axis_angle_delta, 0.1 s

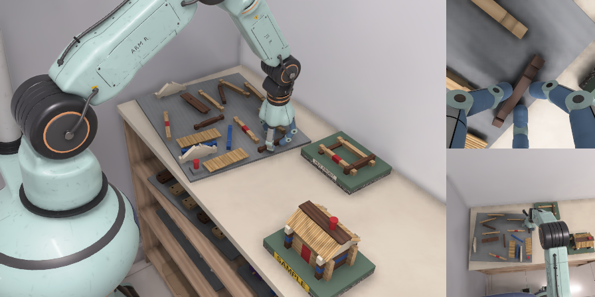R 549 40 29, 8 7 -99, 3 -100 -6, 23, tips 0 -19 146, 17 10 147, -17 10 147. Base. Camera -150 -731 828, 44 65 -63, 83 -56 0

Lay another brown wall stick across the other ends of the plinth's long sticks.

position: 0.0 0.0 -0.1; gripper: 2.3; thumb: 0.0 -0.1 0.0; index: 0.0 0.0 0.0; middle: -0.1 0.1 0.0
